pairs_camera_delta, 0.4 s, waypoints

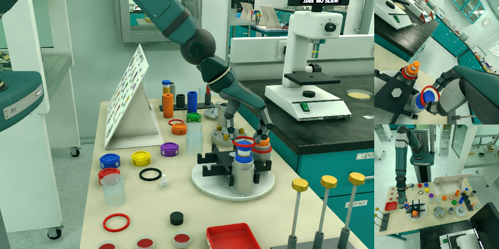R 137 25 779, 0 92 38, 100 3 -6, 39, tips 16 21 124, 21 73 125, 4 76 125. Base. Camera 485, 0 -92 -39

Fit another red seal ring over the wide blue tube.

position x=+0 y=+27 z=+12 rotation rx=-0.1 ry=+0.1 rz=+0.0 grip=-15 thumb thumb_x=+0 thumb_y=+5 thumb_z=-1 index index_x=+0 index_y=-3 index_z=-1 middle middle_x=+0 middle_y=-4 middle_z=-1 | base forward=+0 left=+0 turn_left=+0.0
